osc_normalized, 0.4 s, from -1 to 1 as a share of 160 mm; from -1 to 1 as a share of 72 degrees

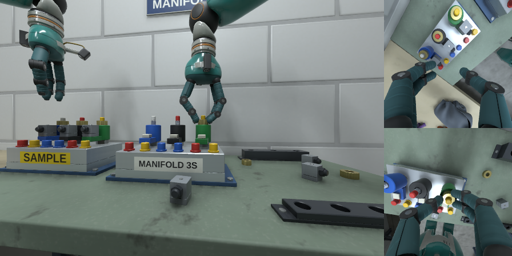R 503 16 129, 1 1 -100, 24 -97 -1, 14, tips 0 -17 144, 12 13 146, -12 15 145. L 464 398 193, 1 0 -100, -77 -63 0, 45, tips 0 31 145, 12 -31 147, -12 -31 146. Base. Head 6 0. Camera 184 10 104, 99 10 0, 10 -99 0

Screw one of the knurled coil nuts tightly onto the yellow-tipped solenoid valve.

[0.026, 0.004, 0.003, 0.001, 0.001, -0.003, 1.00, 0.000, -0.078, 0.047, 0.000, 0.063, 0.038, 0.000, 0.054, 0.029, 0.000, 0.000, 0.000, 0.000, 0.000, 0.000, 0.28, 0.000, 0.000, 0.000, 0.000, 0.000, 0.000, 0.000, 0.000, 0.000, 0.000, 0.000, 0.000, 0.000, 0.000]
